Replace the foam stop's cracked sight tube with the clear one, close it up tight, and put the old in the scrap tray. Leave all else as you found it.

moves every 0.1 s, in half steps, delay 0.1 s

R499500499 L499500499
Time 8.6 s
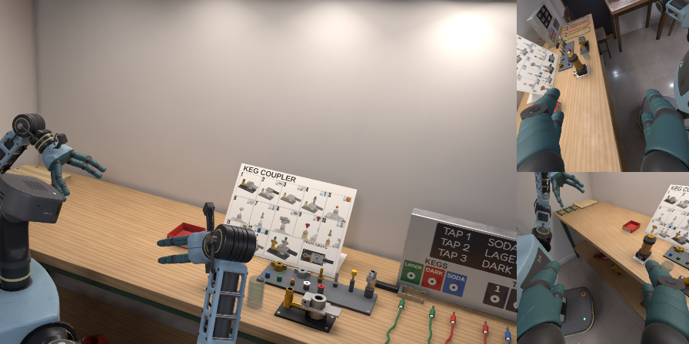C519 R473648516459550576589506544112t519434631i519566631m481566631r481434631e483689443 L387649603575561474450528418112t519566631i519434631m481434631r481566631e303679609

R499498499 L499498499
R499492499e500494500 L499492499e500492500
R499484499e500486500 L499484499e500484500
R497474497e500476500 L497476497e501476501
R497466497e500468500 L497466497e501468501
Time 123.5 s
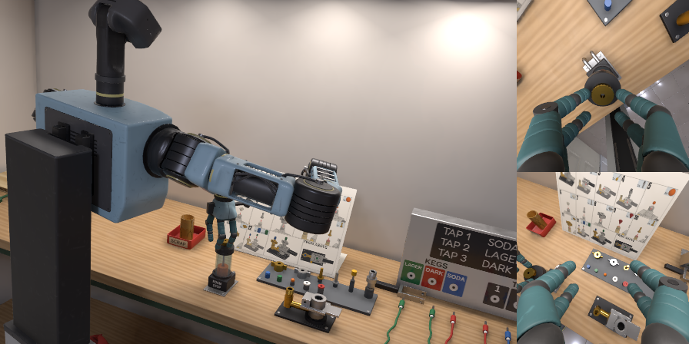C519 R544654600495577564600500507072t519456631i519544631m481544631r481456631e531603490 L487684602500600499552500415031t518524630i519476631m481476631r481525630e415629630

Lt500501501i500497501m500502501r500498501
L498498497500484500500t500497500i500507499m500502501r500499501
Lt500481492i500531485m500526487r500474487
Lt500467482i500547467m500543468r500456468
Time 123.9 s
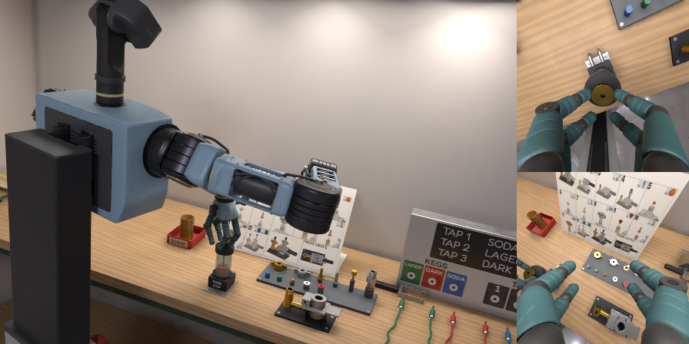C519 R544654600495577564600500507072t519456631i519544631m481544631r481456631e531603490 L488684601500600500570500429026t518521630i519479630m481485630r481516630e416631629

Lt500465478i500549459m500541463r500458463
Lt500465480i500549461m500534470r500466471
Lt500467481i500548462m500533472r500467472
L497498500500502500500t501468482i500547464m500532473r500468474
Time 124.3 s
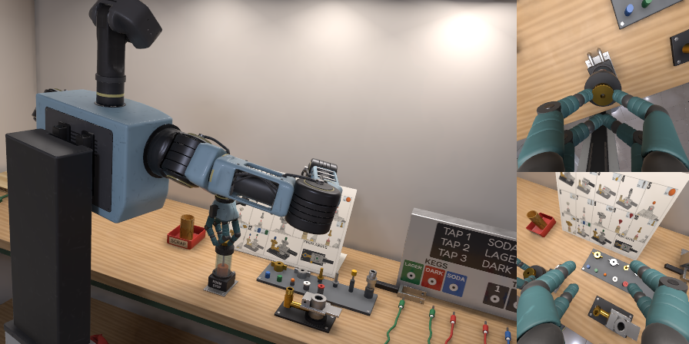C519 R544654600495577564600500507072t519456631i519544631m481544631r481456631e531603490 L488684601500600500570500429022t518519629i519481630m481496625r481505625e416631628

L496498501500518500500t501469483i500547465m500531474r500469475
L492498503500538500500i500546466m500531475
L492498509499568498500t500469484i500546467r500469476
L489498513499594498500
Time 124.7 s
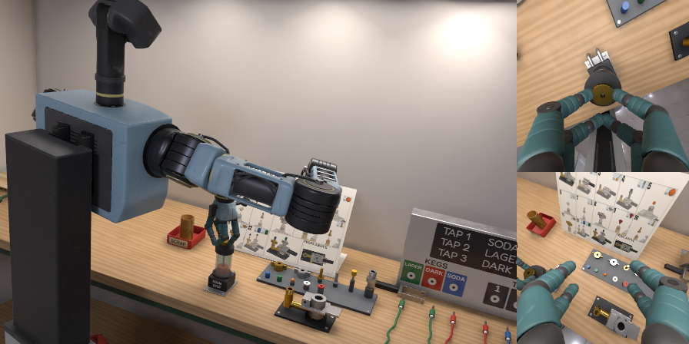C519 R544654600496577564600500507072t519456631i519544631m481544631r481456631e531603490 L487684602499600500562500422022t519519629i519481630m481495625r481505625e416630629

L490498517499620498500t499470484m500530476r500470476
L493498520500638500500i500545468r500470476e499468523
L497498522500648500500t499471485i500544469m500529477r500471477e504464522
L502498523500654500500t500471486i500544470m500529478r500472478e506464518
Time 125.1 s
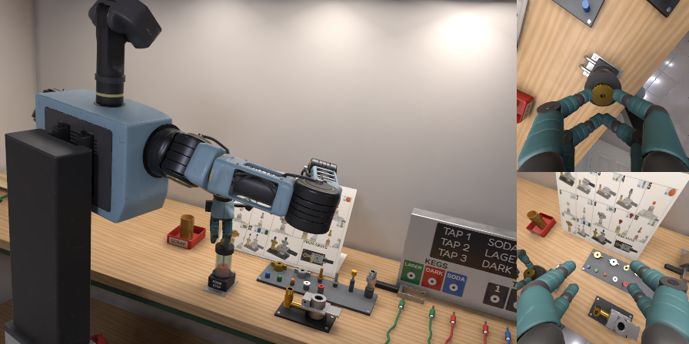C519 R544654600495577564600500507072t519456631i519544631m481544631r481456631e531603490 L486684604500600500506500400022t519519629i519481630m481495626r481505626e415628632

L507498522500656500500e509466513
L510498520500656500500e510470507
L515498517500656500500e516472501
L517498513500658500500t500472486i500543471m500528479r500473479e518476497
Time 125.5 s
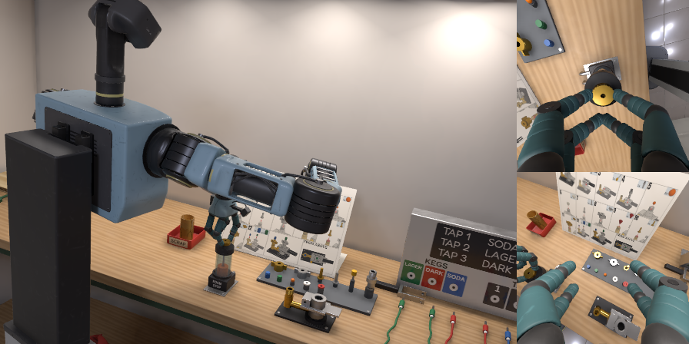C519 R544654600496577564600500507072t519456631i519544631m481544631r481456631e531603490 L487684608500600500431500427022t519519629i519481630m481495626r481505626e416623634

L520498507498658501500i500542472r500473480e522472493
L521498505498658501500t500473487i500542473m500527480r500474481
L522498499500656500500
L521498495500656500500
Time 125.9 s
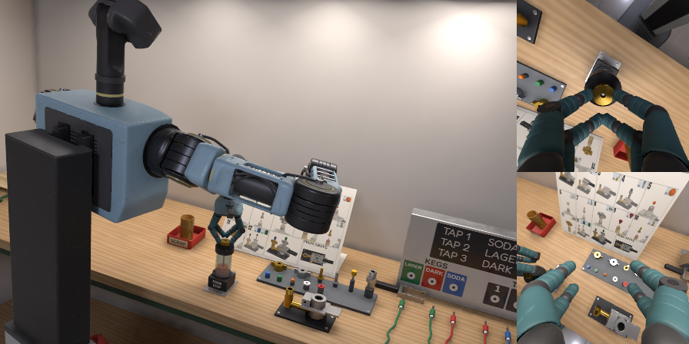C519 R544654600495577564600500507072t519456631i519544631m481544631r481456631e531603490 L491684609500600500400500501022t519519629i519481630m481495626r481505626e418619634

L519498489500656500500
L517498485500658500500
L513498481500658500500e523482483
L509498478500658500500
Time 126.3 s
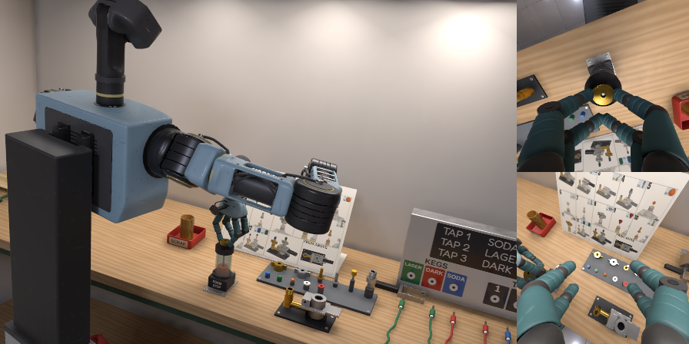C519 R544654600496577564600500507072t519456631i519544631m481544631r481456631e531603490 L494684608500600500432500574022t519519629i519481630m481495626r481505626e422617631

L503498478500656500500
L499498476500656500500t499473487i501541473m500526481
L495498476500656500500i501541473
L491498477500658500500i501541473e508486497
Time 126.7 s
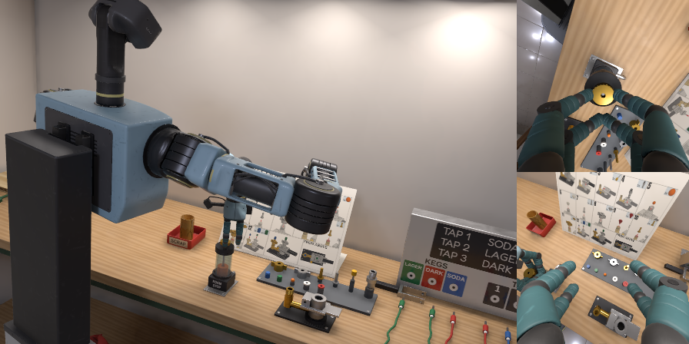C519 R544654600495577564600500507072t519456631i519544631m481544631r481456631e531603490 L495684604500600500508500600022t519519629i519481630m481495626r481505626e424614630

L485498479500658500500i501541473
L481498481500656500500i501541473
L479498485500654500500
L477498489500648500500
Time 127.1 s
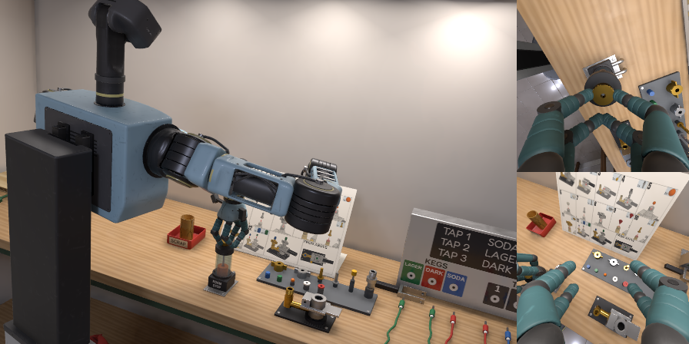C519 R544654600495577564600500507072t519456631i519544631m481544631r481456631e531603490 L493684601500600500578500562022t518519629i519481630m481495626r481505626e424613630

L478498494500630500500
L480498497500606500500t500479492i501533482m500521487r500480487e497486510
L486498498500570500500t500493498i500512496m500507496r500493496e499490506
L492498499t500501500i500499500m500499500r500501500
